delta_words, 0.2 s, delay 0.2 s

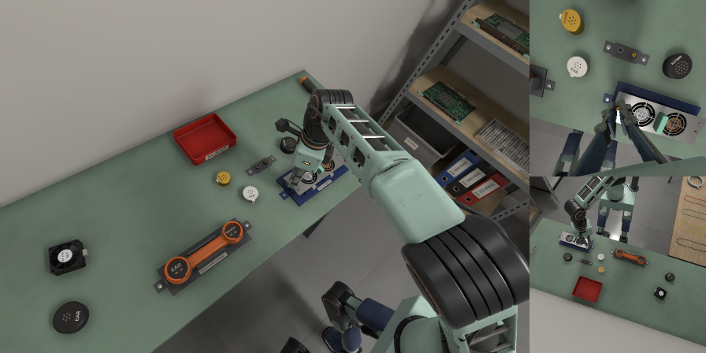R 186 665 408, 0 100 1, 30 -1 95, 8. Base. Camera 722, 13 84 52, 99 -15 0

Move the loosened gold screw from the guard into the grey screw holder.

R up 4 near 1 ccw 18 close 8
